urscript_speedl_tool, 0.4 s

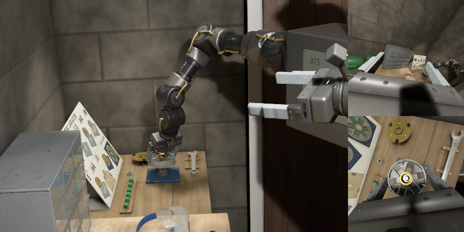R -89 780 1928, -24 87 44, 88 0 48, 97. L 153 269 933, -83 7 56, 53 -22 82, 110. Base. Camera 865, -2 31 95, 100 6 0

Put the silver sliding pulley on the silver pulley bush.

speedl(in_tool([-0.028, 0.000, 0.046, 0.00, 0.00, 0.00]), a=5) # right
rq_move(52) # right
speedl(in_tool([0.000, 0.000, 0.000, 0.00, 0.00, 0.00]), a=5) # left
rq_move(0) # left
set_base([0.000, 0.000, 0.000])
